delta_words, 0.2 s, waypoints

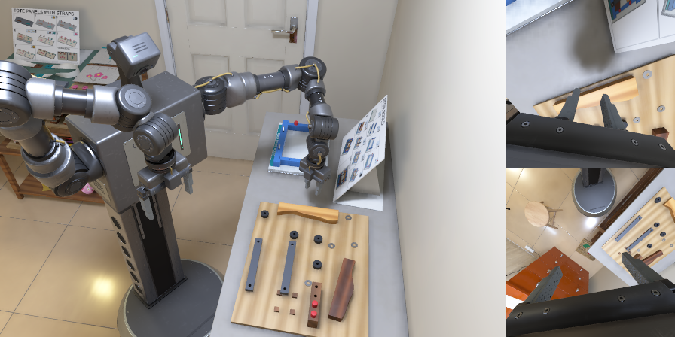R -215 787 747, 0 100 0, 70 0 71, 110. L 211 1172 1171, 0 100 0, 70 0 -71, 38. Base. Camera 1282, -1 67 74, 100 1 0

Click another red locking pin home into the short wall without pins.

R right 0 tipaway 0 L right 3 down 1 near 69 tipaway 0 B500500500
